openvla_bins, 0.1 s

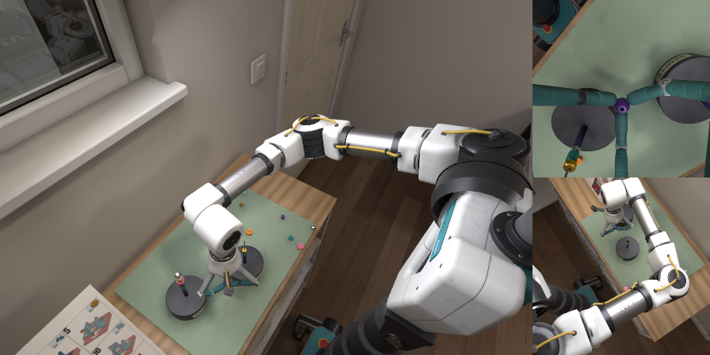R -107 302 829, -4 67 74, -96 -24 16, 14, tips 0 -12 167, 12 7 167, -12 7 167. Camera 1763, 4 -66 -75

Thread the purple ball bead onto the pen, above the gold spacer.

133 113 121 127 137 138 0 128 128 128 128 128 128 128 128 128
